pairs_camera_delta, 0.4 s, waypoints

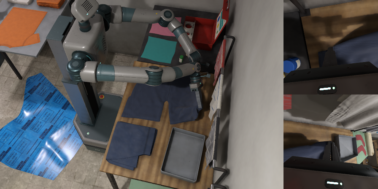R 386 76 1721, 21 96 20, -45 28 -85, 3. L 419 -105 1986, 22 57 79, -22 82 -53, 0. Base. Camera 2436, -2 -54 -84

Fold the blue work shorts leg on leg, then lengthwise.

R: position x=-1 y=+0 z=-2 rotation rx=-0.8 ry=+0.2 rz=+0.5 grip=-3 | L: position x=+0 y=+0 z=+0 rotation rx=+0.1 ry=+0.0 rz=+0.0 | base forward=+0 left=+0 turn_left=+0.0
